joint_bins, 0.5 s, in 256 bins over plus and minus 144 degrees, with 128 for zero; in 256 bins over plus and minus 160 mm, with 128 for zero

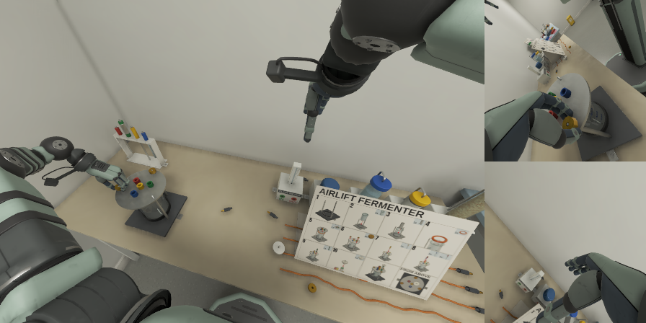R joints 158 8 68 88 74 -31 -12, 456 -22 513, 0 0 -100, 100 0 0, 81, tips 13 -10 103, 18 89 104, 3 90 105, -11 90 102. L joints 137 60 -37 59 -64 -71 -81, 352 552 194, -1 1 -100, -26 97 1, 22, tips 14 -21 105, 20 -55 105, 6 -55 105, -8 -35 51. Torso joints 745. Base. Camera 129 26 718, 66 19 -73, 28 -96 0

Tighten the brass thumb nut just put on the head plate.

128 128 128 128 128 128 128 255 128 128 128 128 128 128 128 128 128 128 128 128 114 127 147 118 131 104 103 61 128 129 128 128 128 128 128 127 128 128 129 131 128 128 128 128
